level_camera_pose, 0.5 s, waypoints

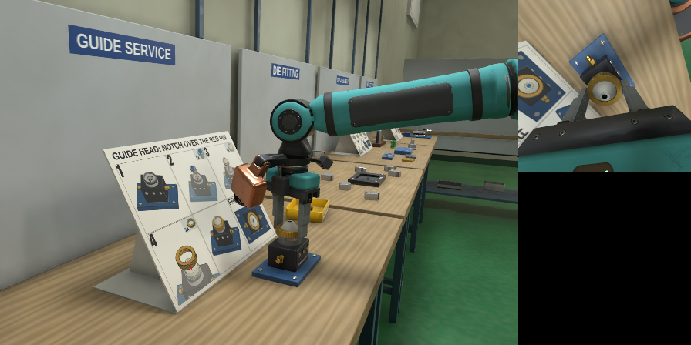R 73 277 801, 0 100 0, 68 0 -73, 58. Camera 368, 1 20 98, 100 -3 0
R518569450500600500568500427058

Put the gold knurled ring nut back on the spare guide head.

R518570450501600500521500402046
